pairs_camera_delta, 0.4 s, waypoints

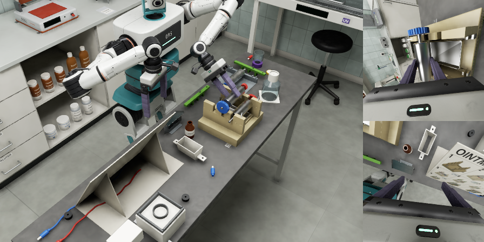R -104 -68 1425, 0 75 67, -42 60 -68, 128. L 231 -110 1568, 61 78 9, -51 31 80, 43. Base. Camera 1122, 0 -75 -66

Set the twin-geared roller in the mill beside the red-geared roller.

R: position x=+0 y=+0 z=+0 | L: position x=-1 y=+6 z=+6 rotation rx=-0.2 ry=+0.1 rz=+0.0 grip=-10 | base forward=+0 left=+0 turn_left=+0.0
